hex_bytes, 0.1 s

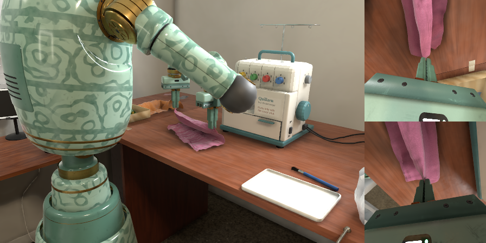R 108 335 998, 2 100 0, 85 -1 52, 2. L -28 321 1225, 0 100 0, -97 0 -25, 2. Base. Camera 416, 0 31 95, 100 0 0

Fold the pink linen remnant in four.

7FA7CA83A800800800F6E8198428488007FE7F5F75800800800
